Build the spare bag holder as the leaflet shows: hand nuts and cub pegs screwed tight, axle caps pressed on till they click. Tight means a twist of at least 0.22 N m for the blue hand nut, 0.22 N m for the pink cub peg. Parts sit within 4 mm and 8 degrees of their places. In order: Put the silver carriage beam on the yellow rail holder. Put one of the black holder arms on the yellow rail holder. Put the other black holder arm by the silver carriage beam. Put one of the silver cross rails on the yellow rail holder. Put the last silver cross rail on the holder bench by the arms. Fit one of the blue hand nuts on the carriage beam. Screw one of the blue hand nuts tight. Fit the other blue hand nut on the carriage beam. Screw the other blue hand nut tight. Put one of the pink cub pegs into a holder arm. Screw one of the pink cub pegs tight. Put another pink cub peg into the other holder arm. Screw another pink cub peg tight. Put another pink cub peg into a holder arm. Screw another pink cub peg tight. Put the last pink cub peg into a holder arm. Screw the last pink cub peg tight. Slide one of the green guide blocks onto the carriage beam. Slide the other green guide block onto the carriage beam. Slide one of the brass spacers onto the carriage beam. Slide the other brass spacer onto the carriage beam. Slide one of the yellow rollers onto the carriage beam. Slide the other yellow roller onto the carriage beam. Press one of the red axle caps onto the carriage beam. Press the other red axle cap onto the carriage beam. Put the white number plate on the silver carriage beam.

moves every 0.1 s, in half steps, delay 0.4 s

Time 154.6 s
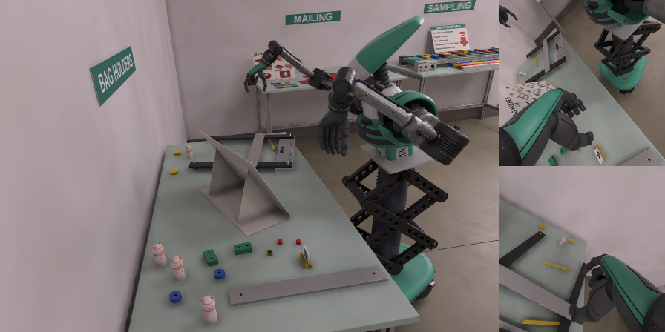C525 R502594683500600499401500514045t514506622i515588623m506544574r490540566l478540559e586595714 L560601488502596471507471405044t515483625i521424625m504424625r488423622l473421609e626593468

R519500556
R508500525
R502500508
hold
hold
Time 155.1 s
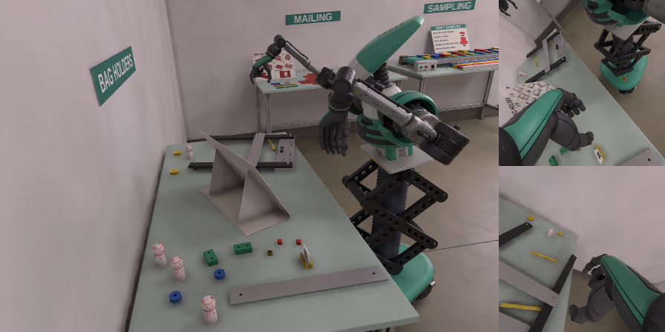C525 R509591708499600499401499514045t514506622i515588623m506544574r490540566l478540559e597595719 L560601488502596471507471405044t515483625i521424625m504424625r488423622l473421609e626593468

hold
hold
hold
R497500499
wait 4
B503497500
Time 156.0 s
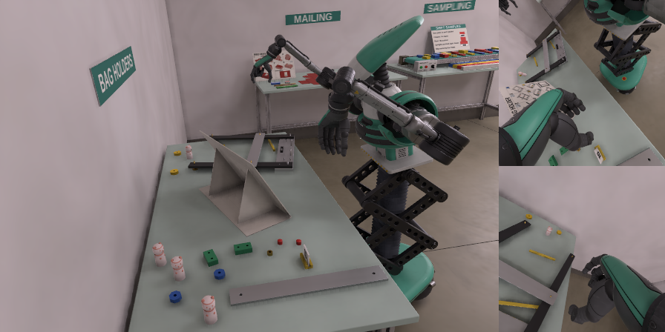C525 R509591710499600500401499514045t514506622i515588623m506544574r490540566l478540559e598595720 L560601488502596471507471405044t515483625i521424625m504424625r488423622l473421609e626593468

B510493501
B519488501
L491500505502500499500 B526484501
B532479501
L497500502500500500500 B536476501
B539475501
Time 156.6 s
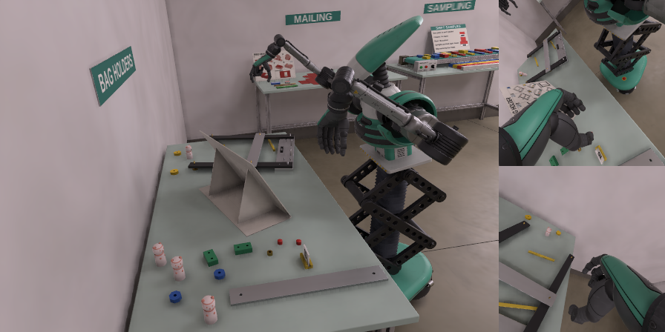C525 R507590711499600500401499514045t514506622i515588623m506544574r490540566l478540559e596595721 L559601489501596471507471405044t515483625i521424625m504424625r488423622l473421609e624593469

B541474501
B541474502
R499500498 B539475502
B535478501
B530481501
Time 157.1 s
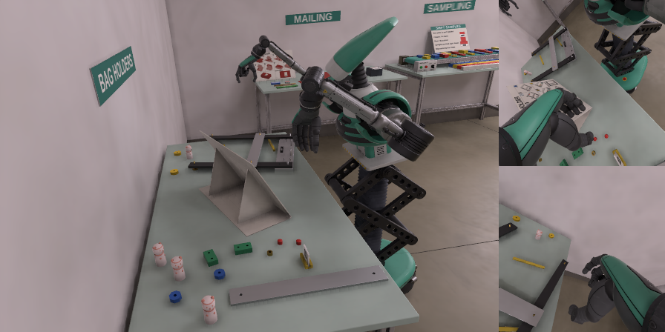C525 R487591720499600499401499513045t514506622i515588623m506544574r490540566l478540559e578595729 L539601498502596471507471405044t515483625i521424625m504424625r488423622l473421609e607593477

B523485501
B516489501
hold
hold
hold
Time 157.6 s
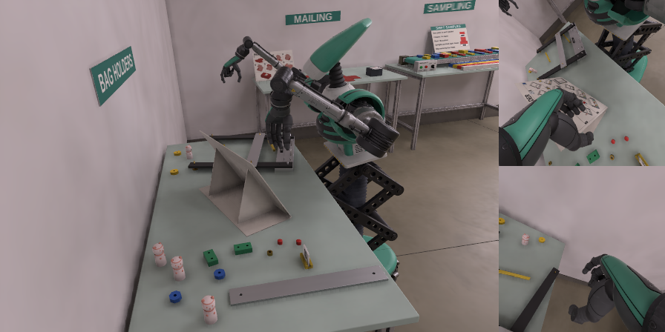C525 R467591728500600499401500513045t514506622i515588623m506544574r490540566l478540559e558595738 L520601507502596471508471405044t515483625i521424625m504424625r488423622l473421609e588593487

hold
hold
hold
hold
hold
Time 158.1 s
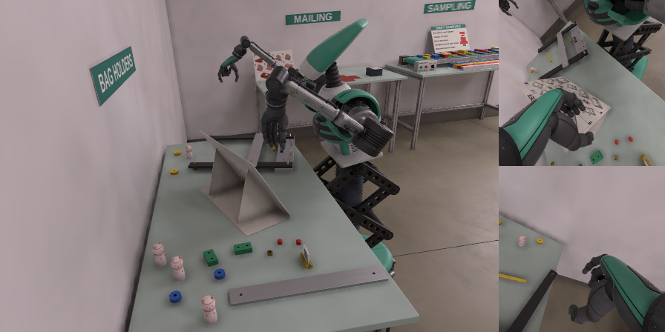C525 R465591729499600500401499513045t514506622i515588623m506544574r490540566l478540559e553595740 L518601508502596471508471405044t515483625i521424625m504424625r488423622l473421609e583593489

hold
hold
hold
L486500508507486501500
L473500518514472501500
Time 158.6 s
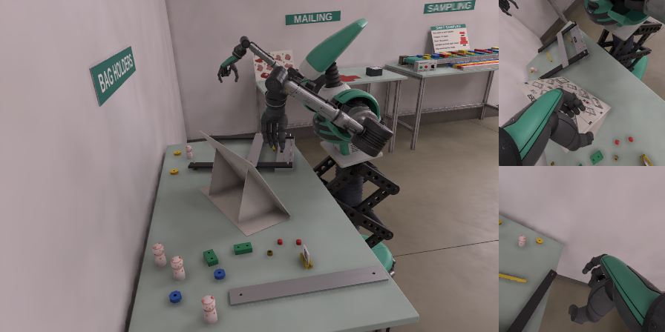C525 R464591729499600500401500513045t514506622i515588623m506544574r490540566l478540559e553595740 L517601508502596471508471405044t515483625i521424625m504424625r488423622l473421609e583593489

L458500526522454506500
L446502535527442510500
L441502538529434515500
L440502541528432516500
L440502541517432513500
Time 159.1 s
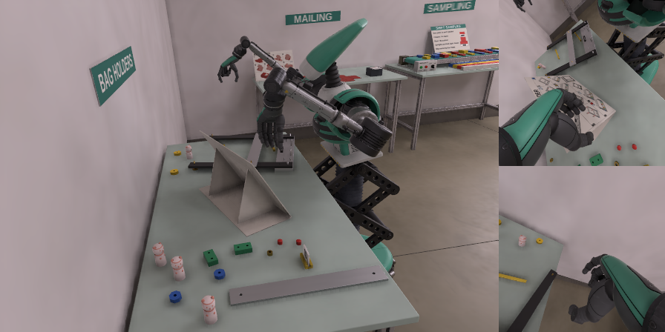C525 R464591729499600500401499513045t514506622i515588623m506544574r490540566l478540559e553595740 L514601511505597478520477405044t515483625i521424625m504424625r488423622l473421609e583593489

L440504544507432508500
L439502546502432503500
L437502547501432502500
L437502547499432503500e456484507
L439502546499432503500e447480512
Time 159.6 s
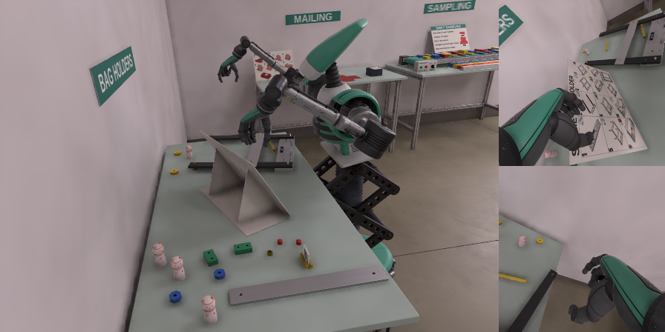C525 R464591729499600500401499513045t514506622i515588623m506544574r490540566l478540559e553595740 L499602522501600500571499430044t515483625i521424625m504424625r488423622l473421609e585595488

L439502546499432503500e436476518
L439504546498432501500e425476526
L441502543498438501500e424474532
L450502538498446501500e432476534
L463500528498458501500
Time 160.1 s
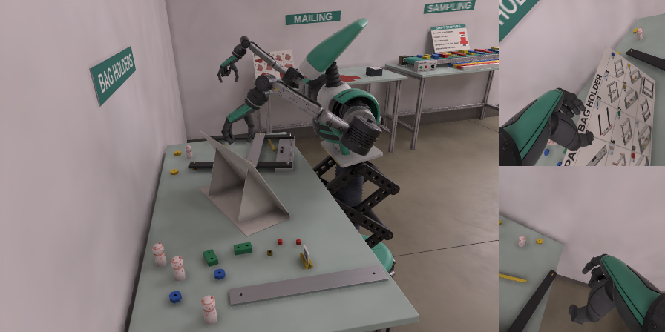C525 R464591729499600500401499513045t514506622i515588623m506544574r490540566l478540559e553595740 L483603533501600501598499482044t515483625i521424625m504424625r488423622l473421609e576592490

L474500519498470501500
L484500512498480501500
L491500508498488501500
hold
L498500501500498500500
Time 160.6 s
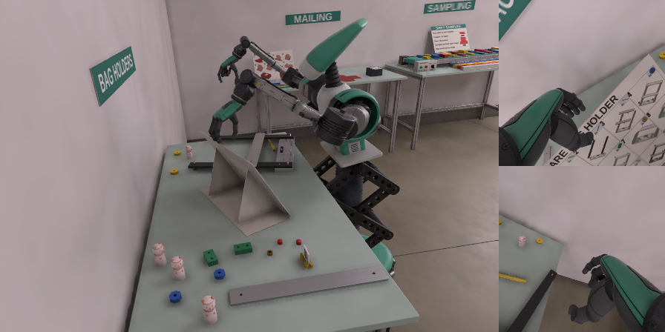C525 R464591729499600500401499513045t514506622i515588623m506544574r490540566l478540559e553595740 L470604543501600501595498530044t515483625i521424625m504424625r488423622l473421609e556586499

hold
hold
hold
hold
L503514501501500502500t500498500i500502500m500502500r500502500l500502500
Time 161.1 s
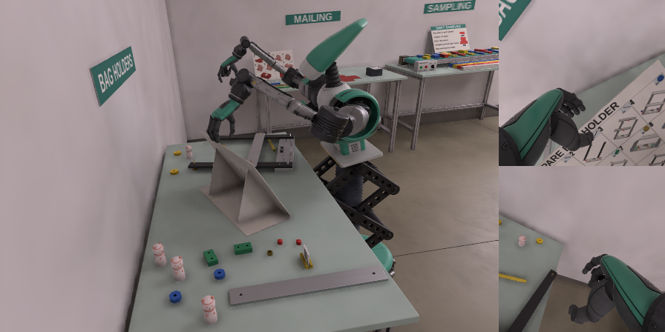C525 R464591729499600500401500513045t514506622i515588623m506544574r490540566l478540559e553595740 L469605544501600500593499536044t515483625i521424625m504424625r488423622l473421609e554585500

L504532500t500495499m500501500
L504548500t500498500m500502500
L504550500500498500500
L503542501
L502526499
L502514499
L500508500
